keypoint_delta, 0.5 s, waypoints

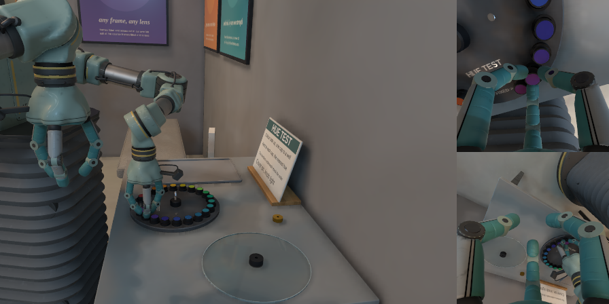R -266 237 543, 0 100 0, -21 0 98, 39, tips 0 -28 147, 24 14 147, -24 14 147. L -198 455 808, 0 100 0, 32 0 -95, 16, tips 0 16 146, 14 -8 146, -14 -8 146. Base. Camera 491, 1 33 94, 100 -5 0

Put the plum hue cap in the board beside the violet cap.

R500500500501500496499500505i500500500m500500500 L500506500496499512504499486t500500500i499501500m501501499 B500500500
